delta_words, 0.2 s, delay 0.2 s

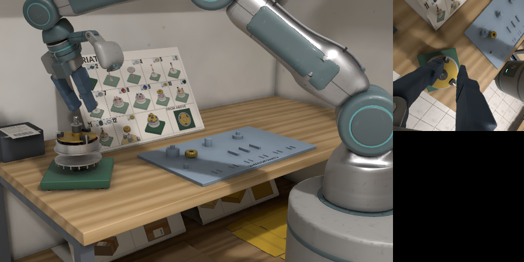R -258 274 1142, 28 93 25, 90 -16 -40, 32. Base. Camera 460, 0 28 96, 100 -1 0

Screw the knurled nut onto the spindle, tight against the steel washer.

R right 92 down 23 away 38 tipnear 3 cw 17 tipleft 8 open 4 B500500500
